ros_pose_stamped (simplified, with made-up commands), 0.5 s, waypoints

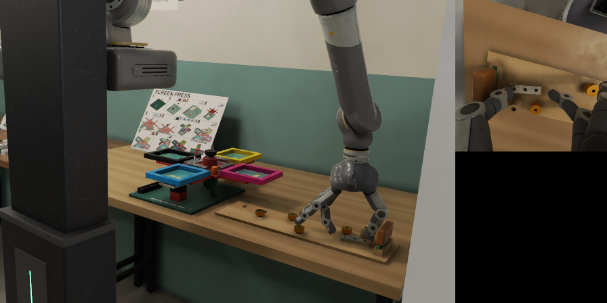R 444 -413 843, 1 -3 -100, -24 97 -3, 69, tips 0 -47 175, 30 125 157, 0 45 178, -30 125 157. Base. Camera -595 -775 1267, 79 57 -22, 59 -80 5
pose: {position: {x: 0.4444, y: -0.4133, z: 0.8425}, orientation: {x: -0.121, y: 0.993, z: -0.017, w: 0.001}}
gripper: {position: 0.0686}
thumb: {thumb_x: 0.0000, thumb_y: -0.0472, thumb_z: 0.1754}
index: {index_x: 0.0303, index_y: 0.1246, index_z: 0.1570}
middle: {middle_x: 0.0000, middle_y: 0.0447, middle_z: 0.1776}
ring: {ring_x: -0.0303, ring_y: 0.1245, ring_z: 0.1572}
base: {forward: 0.0000, left: 0.0000, turn_left: 0.000}

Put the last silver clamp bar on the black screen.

pose: {position: {x: 0.4450, y: -0.4129, z: 0.8363}, orientation: {x: -0.121, y: 0.992, z: -0.018, w: 0.002}}
gripper: {position: 0.0608}
thumb: {thumb_x: 0.0000, thumb_y: -0.0427, thumb_z: 0.1759}
index: {index_x: 0.0303, index_y: 0.1245, index_z: 0.1574}
middle: {middle_x: 0.0000, middle_y: 0.0402, middle_z: 0.1781}
ring: {ring_x: -0.0303, ring_y: 0.1248, ring_z: 0.1573}
